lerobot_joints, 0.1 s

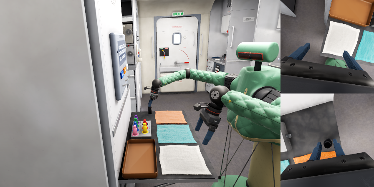R joints 88 66 -89 115 -107 77 -128, 755 -372 95, 34 -1 -94, -1 -100 0, 38. L joints -48 94 66 140 89 -87 54, 525 398 235, 34 0 -94, 0 -100 0, 110. Torso joints 578. Base. Camera 776 1135 694, 4 -95 -31, -100 -2 -5
{"right_j1.pos": 87.7, "right_j2.pos": 66.4, "right_j3.pos": -88.7, "right_j4.pos": 115.3, "right_j5.pos": -107.2, "right_j6.pos": 76.6, "right_j7.pos": -128.3, "right_grip.pos": 34, "left_j1.pos": -48.4, "left_j2.pos": 94.2, "left_j3.pos": 66.2, "left_j4.pos": 140.1, "left_j5.pos": 89.1, "left_j6.pos": -87.4, "left_j7.pos": 54.2, "left_grip.pos": 100, "t1.pos": 578.3, "forward.pos": 0.0, "left.pos": 0.0, "turn_left.pos": 0.0}

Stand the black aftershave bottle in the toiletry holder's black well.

{"right_j1.pos": 87.3, "right_j2.pos": 66.3, "right_j3.pos": -88.8, "right_j4.pos": 115.3, "right_j5.pos": -107.6, "right_j6.pos": 76.3, "right_j7.pos": -128.2, "right_grip.pos": 34, "left_j1.pos": -48.4, "left_j2.pos": 94.2, "left_j3.pos": 66.2, "left_j4.pos": 140.2, "left_j5.pos": 89.1, "left_j6.pos": -87.4, "left_j7.pos": 54.2, "left_grip.pos": 100, "t1.pos": 578.4, "forward.pos": 0.0, "left.pos": 0.0, "turn_left.pos": 0.0}
